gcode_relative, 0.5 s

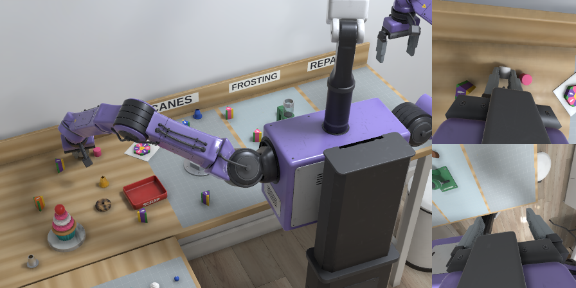R 334 -348 308, 0 0 -100, 0 -100 0, 94. L 557 608 25, 48 -4 -88, -6 -100 1, 23. Base. Camera -1050 679 1377, 72 -24 -65, -33 -94 -2

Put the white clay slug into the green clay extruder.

T2 G91 G1 X-14.4 Y-17.0 Z30.4 A0.7 B9.0 C-8.7 S19.9
